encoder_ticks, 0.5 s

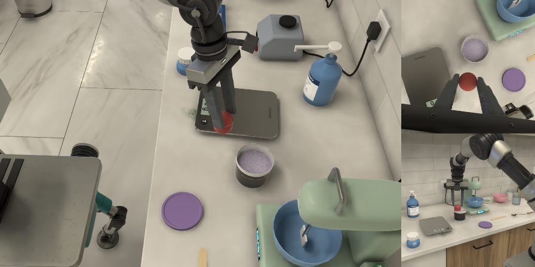R joints 141 -46 133 82 29 53 -159, 639 56 1060, 21 -14 -97, -53 -85 0, 43. Torso joints 273. Camera 588 -508 1710, 0 62 -79, 100 3 2
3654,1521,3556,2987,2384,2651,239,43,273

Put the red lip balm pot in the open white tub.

3788,1366,3520,2754,2486,2744,223,33,273
